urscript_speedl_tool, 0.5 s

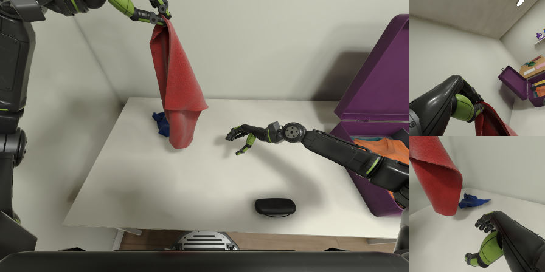R 120 521 360, -65 71 -26, -38 -1 92, 64, tips 15 7 124, 21 86 126, 4 86 125, -13 86 122, -28 89 109. L -83 93 390, 69 65 32, -58 76 -29, 0, tips 16 -35 124, 21 -48 125, 3 -48 125, -12 -47 122, -28 -49 109. Base. Head 0 52. Camera 676, 0 79 61, 100 0 0

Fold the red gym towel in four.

speedl(in_tool([0.004, 0.012, 0.004, 0.02, 0.05, -0.03]), a=5) # right
rq_move(85) # right
set_thumb([0.000, 0.000, 0.000]) # right
set_index([0.000, 0.000, 0.000]) # right
set_middle([0.000, 0.000, 0.000]) # right
set_ring([0.000, 0.000, 0.000]) # right
set_little([0.000, 0.000, 0.000]) # right
speedl(in_tool([0.016, 0.004, -0.005, -0.01, 0.25, 0.21]), a=5) # left
rq_move(255) # left
set_thumb([0.000, 0.000, 0.000]) # left
set_index([0.000, 0.000, 0.000]) # left
set_middle([0.000, 0.000, 0.000]) # left
set_ring([0.000, 0.000, 0.000]) # left
set_little([0.000, 0.000, 0.000]) # left
set_base([0.000, 0.000, 0.000])
set_head([0.00, 0.00])
